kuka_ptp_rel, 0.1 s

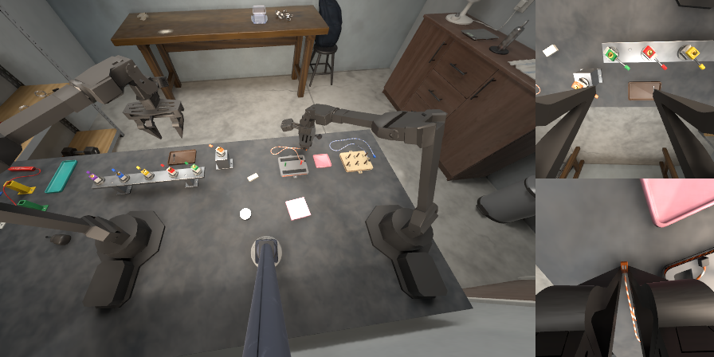R joints 36 34 81 -2 65 -38, 455 -186 13, 1 -2 -100, -96 26 -2, 6. L joints 31 -8 97 2 91 32, 331 301 234, -1 -3 -100, -2 100 -3, 66. Camera -92 -2 653, 51 -1 -86, -2 -100 0

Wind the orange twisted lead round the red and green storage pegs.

R: PTP_REL {A1 0.09, A2 -0.01, A3 -0.70, A4 0.00, A5 0.99, A6 0.22}
R: GRIP(1.6)
